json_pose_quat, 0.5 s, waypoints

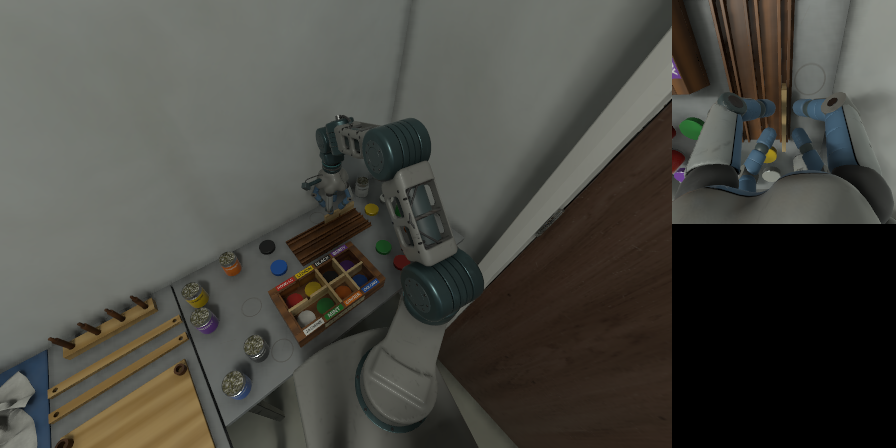R 626 -47 94, 0 0 -100, 89 -46 0, 40, tips 0 -29 157, 30 0 157, 0 30 157, -29 0 157. Base. Camera 13 139 757, 61 -20 -77, -31 -95 0
{"arm": {"position": [0.626, -0.047, 0.094], "rotation": [0.001, -0.854, -0.521, -0.002], "gripper": 0.040, "thumb": [0.000, -0.029, 0.157], "index": [0.030, 0.000, 0.157], "middle": [0.000, 0.030, 0.157], "ring": [-0.029, 0.000, 0.157]}, "base": [0.000, 0.000, 0.000]}

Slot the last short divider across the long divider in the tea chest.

{"arm": {"position": [0.627, -0.047, 0.070], "rotation": [0.000, -0.853, -0.522, -0.002], "gripper": 0.034, "thumb": [0.000, -0.027, 0.157], "index": [0.026, 0.000, 0.157], "middle": [0.000, 0.026, 0.157], "ring": [-0.026, 0.000, 0.156]}}
